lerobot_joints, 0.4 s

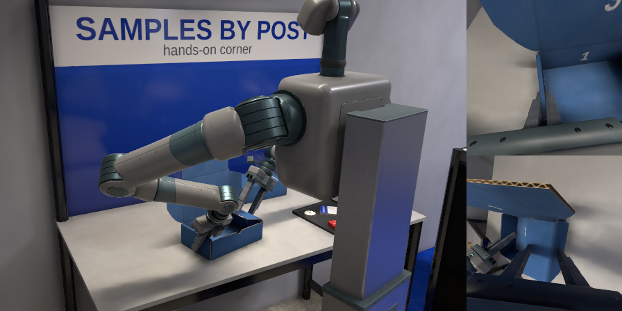R joints 71 49 -109 116 78 -32 64, 464 -105 886, 0 60 -80, 0 -80 -60, 66. L joints 64 29 -121 127 14 -88 118, 453 122 826, 53 1 -85, 1 -100 -1, 9. Torso joints 835. Base. Camera -625 965 1589, 70 -65 -30, -67 -74 3
{"right_j1.pos": 70.8, "right_j2.pos": 49.4, "right_j3.pos": -108.9, "right_j4.pos": 116.3, "right_j5.pos": 78.1, "right_j6.pos": -32.2, "right_j7.pos": 64.1, "right_grip.pos": 51, "left_j1.pos": 64.1, "left_j2.pos": 28.5, "left_j3.pos": -121.4, "left_j4.pos": 127.2, "left_j5.pos": 14.1, "left_j6.pos": -88.0, "left_j7.pos": 117.7, "left_grip.pos": 7, "t1.pos": 835.5, "forward.pos": 0.0, "left.pos": 0.0, "turn_left.pos": 0.0}

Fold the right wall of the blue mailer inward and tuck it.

{"right_j1.pos": 73.4, "right_j2.pos": 40.6, "right_j3.pos": -111.5, "right_j4.pos": 116.6, "right_j5.pos": 65.0, "right_j6.pos": -47.5, "right_j7.pos": 82.8, "right_grip.pos": 40, "left_j1.pos": 64.2, "left_j2.pos": 28.7, "left_j3.pos": -121.4, "left_j4.pos": 127.3, "left_j5.pos": 14.0, "left_j6.pos": -87.9, "left_j7.pos": 117.8, "left_grip.pos": 5, "t1.pos": 834.6, "forward.pos": 0.0, "left.pos": 0.0, "turn_left.pos": 0.0}
